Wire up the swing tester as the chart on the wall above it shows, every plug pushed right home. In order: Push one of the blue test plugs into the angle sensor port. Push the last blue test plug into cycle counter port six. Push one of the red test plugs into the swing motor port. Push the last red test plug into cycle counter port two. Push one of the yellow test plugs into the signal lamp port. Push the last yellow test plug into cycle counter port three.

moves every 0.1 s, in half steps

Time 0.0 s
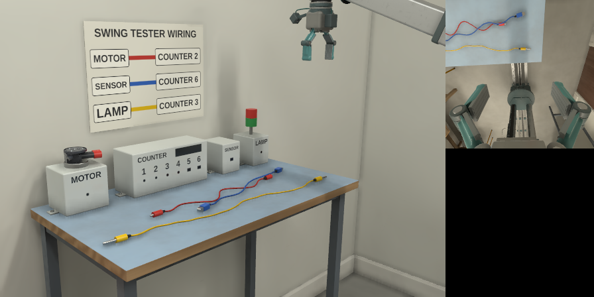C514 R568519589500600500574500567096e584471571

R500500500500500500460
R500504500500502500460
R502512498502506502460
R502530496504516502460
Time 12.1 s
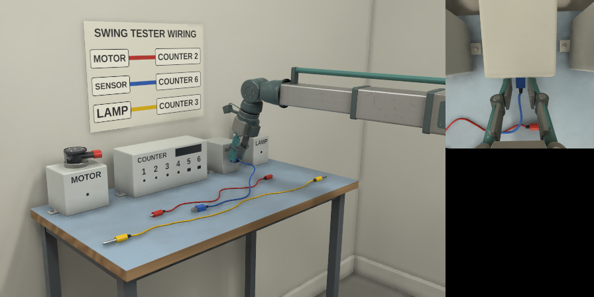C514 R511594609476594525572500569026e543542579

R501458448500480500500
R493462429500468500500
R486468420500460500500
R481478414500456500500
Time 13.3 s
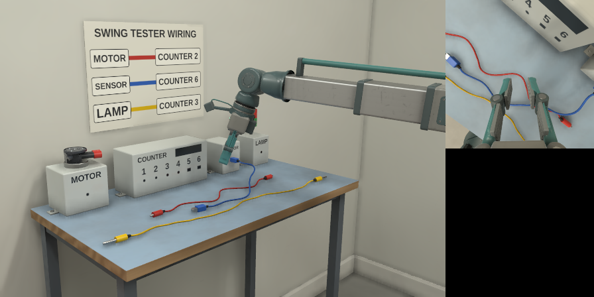C514 R500586567466594502506500600026e541534552

R467506412498454500500
R467506412500454500500
R467508412500454500500
R469510414500454500500
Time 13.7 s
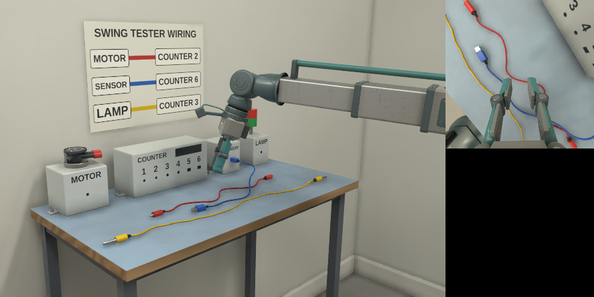C514 R495587551467594493479500598026e536535544

R469514414498454500500
R469516414500454500500
R470520418500454500500
R475526429500458500500
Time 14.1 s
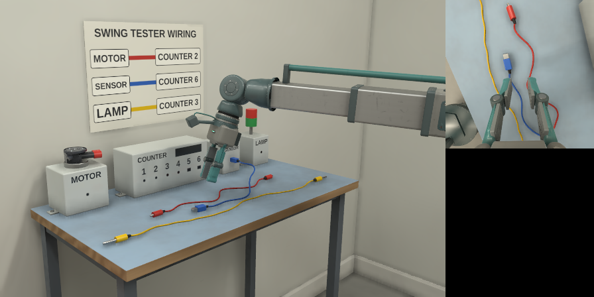C514 R490590537470594484453500588026e530537535

R480530444498466500500
R486528462498478502500
R492526479500488500500
R497516490
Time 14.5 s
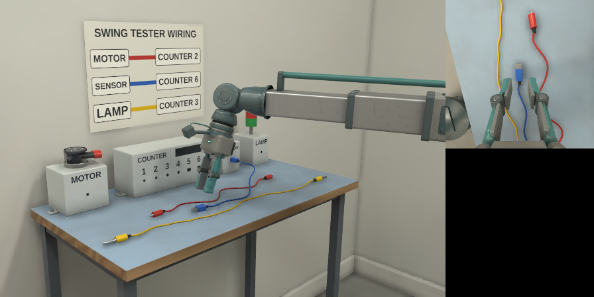C514 R488595530472594480441500581026e526542531

R498508496
hold
hold
R498506500
R496514498
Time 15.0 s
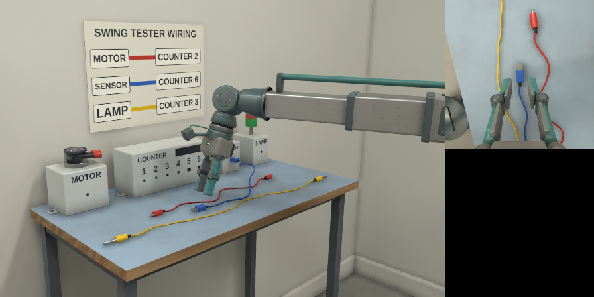C514 R487596530472594480441500581026e526542531

R494528495
R492538495
R494542495
R496540498
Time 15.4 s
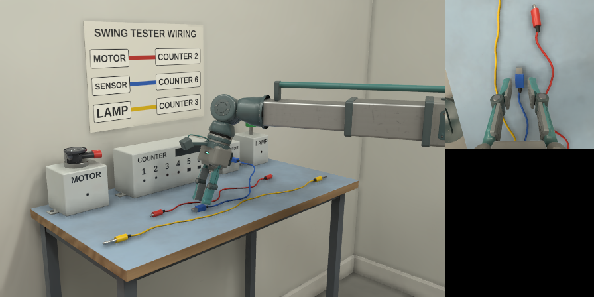C514 R486602529473594480441500581026e525547530

R498530498
R500518500
R500510500
hold
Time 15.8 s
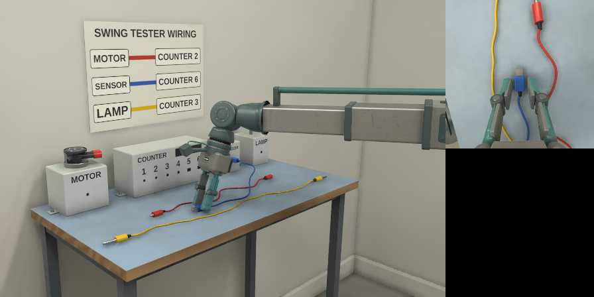C514 R486605529472594480441500581026e524551530

hold
R500500500500500500474
hold
hold
hold
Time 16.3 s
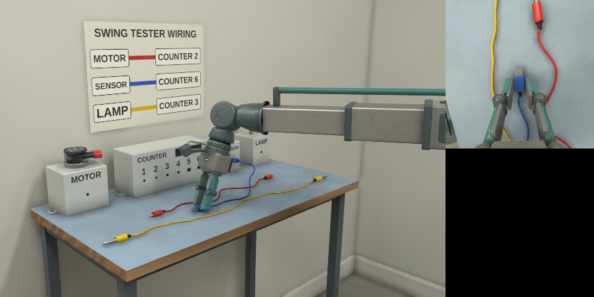C514 R486606529472594480441500581016e524551530

hold
hold
R500494500
R500484500
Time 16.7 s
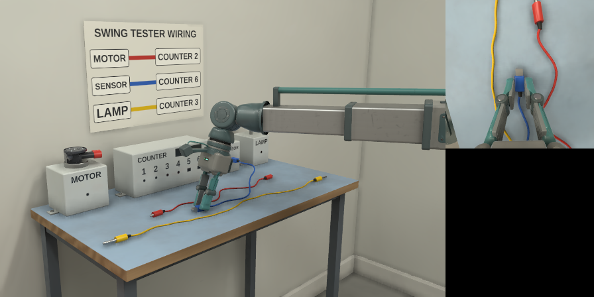C514 R486605529472594480441500581015e524551530

R502470504500508500500
R503458508500520500500
R505450515500532502500
R506446523500540502500
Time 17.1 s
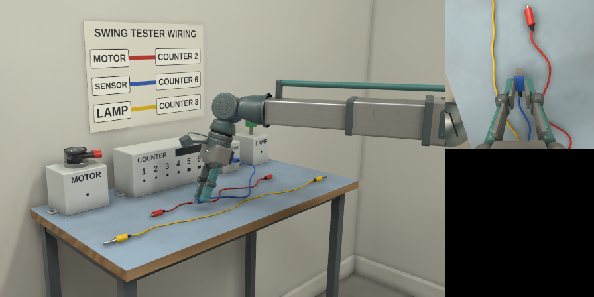C514 R486599530471594483449500586015e526545530

R509448533500544500500
R512454543500546500500
R515462552500546500500
R516472558500546500500
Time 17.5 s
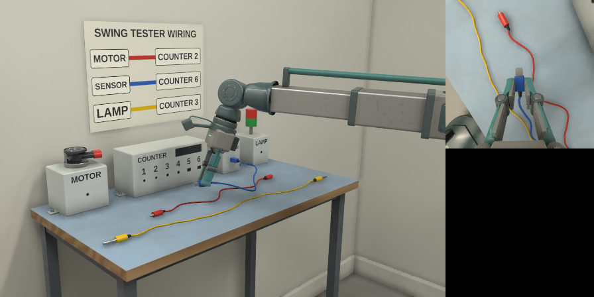C514 R488591537467594491474500597015e530538531

R518480562500546500500
R517488564500546500500
R519494564500544500500
R517498564500544500500
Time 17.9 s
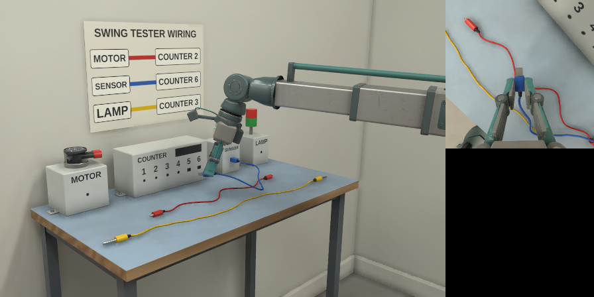C514 R491588548466594500501500600015e533536536

R517502564500546500500
R515504564500546500500
R513506566500546500500
R511508568500544500500
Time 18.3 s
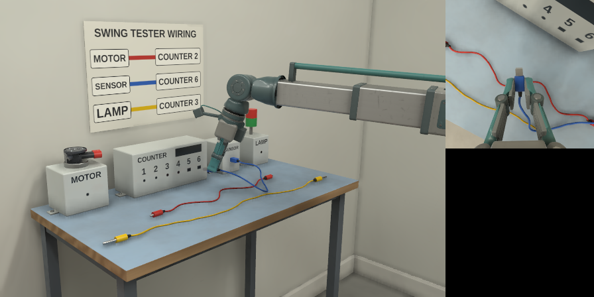C514 R494589559467594509528501596015e534536542

R507510567500546500500
R503514565500546500500
R498516562502546500500
R492520561502544500500
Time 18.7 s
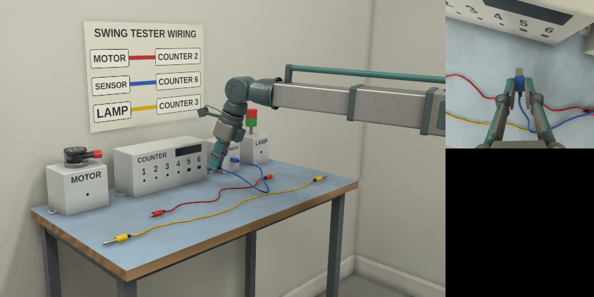C514 R494591570471594518553501585015e533538548

R486522557500542500500
R483522548500538500500
R484520537500528498500
R485518527
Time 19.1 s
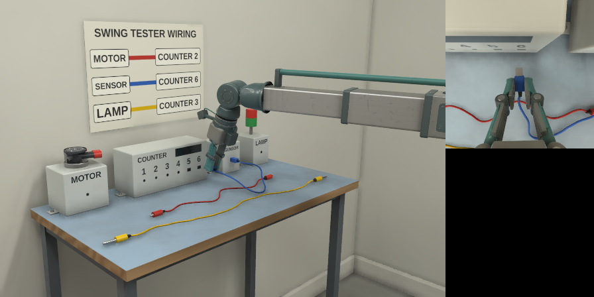C514 R492595579476594524571501570015e527542553

R488512517500506500500
hold
hold
hold
R500500500
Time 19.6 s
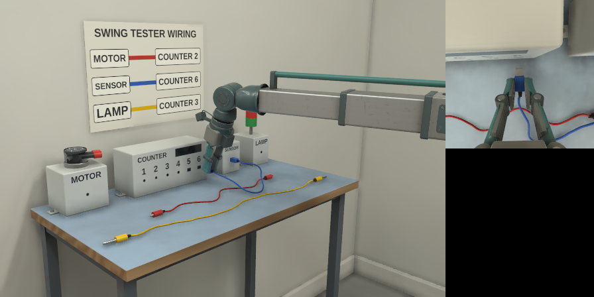C514 R490596581476594525573501568015e525543554

hold
R498500502
R493500505
R491500509
R489500513500502498500
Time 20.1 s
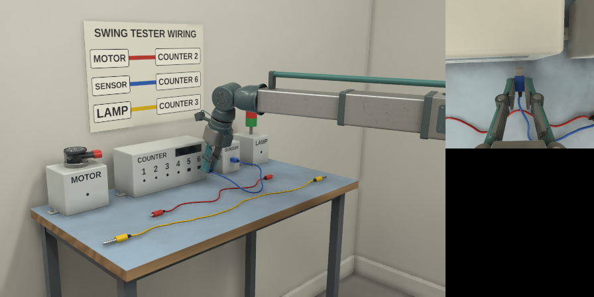C514 R489596582476594525573501568015e524543555

R486500515
R486500515
R486500515
R486500517
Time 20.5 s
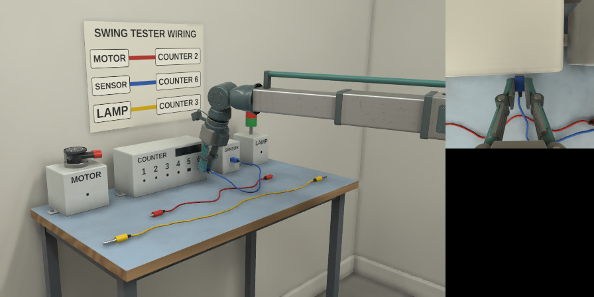C514 R487596585477594525574500568015e521543557

R484500516502500502500
R482500520
R480502520504500502500
R480502522504500504500
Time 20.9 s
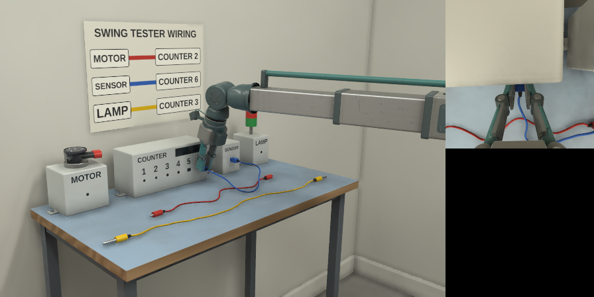C514 R486596586478594525574500568015e519543559

R480502522506500505500
R480502520
hold
hold
R493500507502500502500
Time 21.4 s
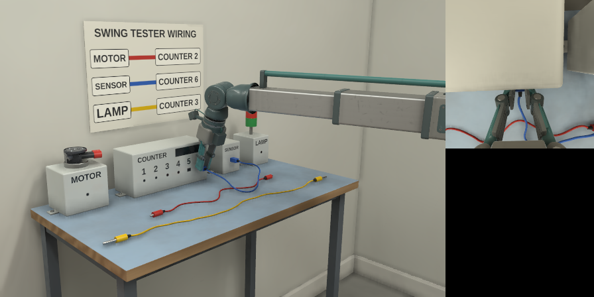C514 R485596587477594525574500568015e519543560

R498500500
R500500500
R500500500500500500511
R500500500500500500500
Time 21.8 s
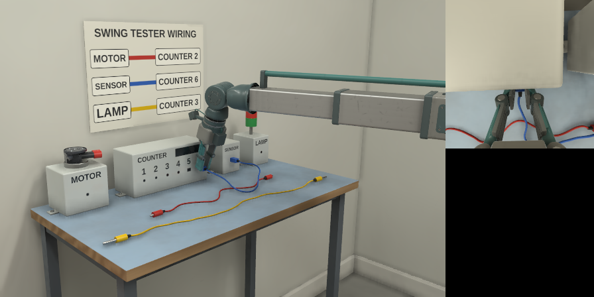C514 R485596587477594525574500568015e519543559

hold
hold
hold
hold
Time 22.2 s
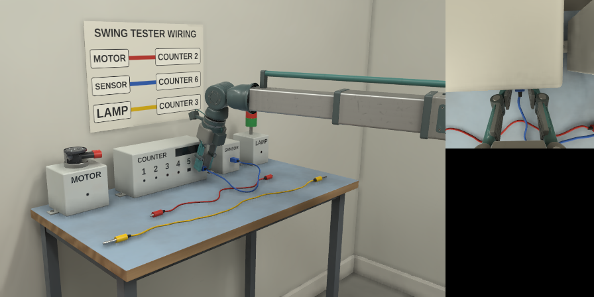C514 R485596587477594525574500568026e519543559

hold
R503490494
R505478486500498500500
R505466472500490500500
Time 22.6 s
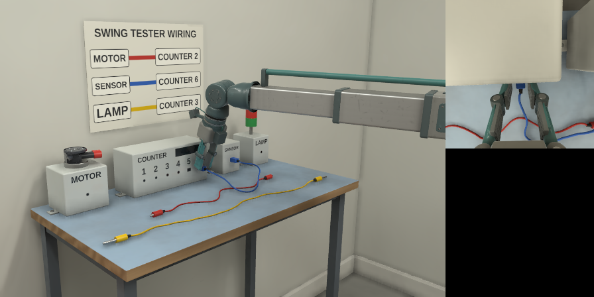C514 R486594586477594525573500568026e520542559

R500460458500478500500
R493464447500468500500
R488470440500460500500
R483478436500454500500
